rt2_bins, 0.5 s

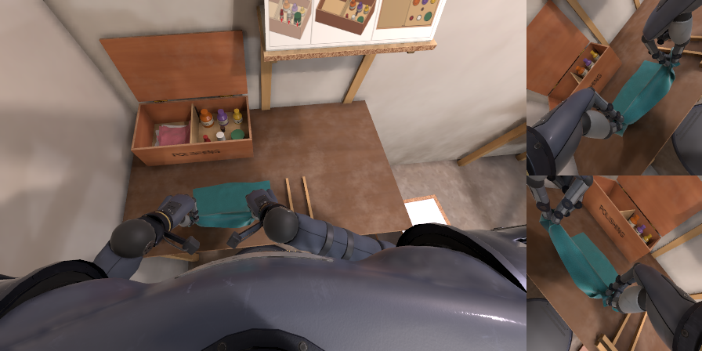R 276 -4 132, -7 -1 -100, 94 34 -7, 0, tips 15 38 126, 24 52 126, 6 53 126, -10 43 56, -22 42 51. L 273 182 161, -6 1 -100, -93 36 6, 0, tips 15 -37 125, 25 -46 124, 6 -50 125, -10 -43 56, -22 -42 51. Base. Head -6 66. Camera 110 -6 782, 41 -4 -91, -10 -100 0

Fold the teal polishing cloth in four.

0 143 129 106 130 123 127 254 128 128 128 128 128 128 128 128 128 128 128 128 128 128 128 152 129 103 122 113 135 255 128 128 128 128 128 128 128 128 128 128 128 128 128 128 128 128 128 128 128 128
